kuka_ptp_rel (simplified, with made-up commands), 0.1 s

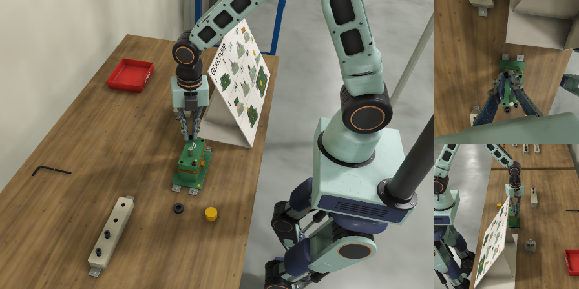R joints -2 23 -3 116 1 41 68, 460 -4 101, 1 0 -100, -94 -34 -1, 11. Torso joints 409. Base. Camera 254 703 822, 12 -68 -72, -98 -21 3

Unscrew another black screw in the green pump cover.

PTP_REL {A1 1.46, A2 -0.06, A3 1.69, A4 0.08, A5 -0.87, A6 -0.14, A7 -6.74}
GRIP(0.0)
